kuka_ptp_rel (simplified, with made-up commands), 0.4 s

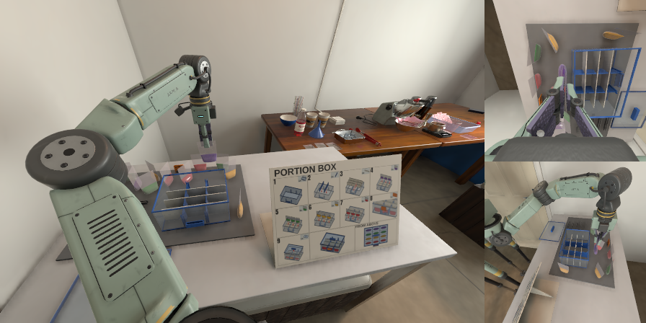R joints -32 116 83 72 -113 -104 58, 786 -83 232, 0 0 -100, -98 22 0, 2. Torso joints 619. Base. Camera 238 -30 543, 75 -27 -60, -34 -94 0

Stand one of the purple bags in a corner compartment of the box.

PTP_REL {A1 -5.50, A2 0.11, A3 -2.80, A4 12.55, A5 -2.38, A6 2.74, A7 -9.46}
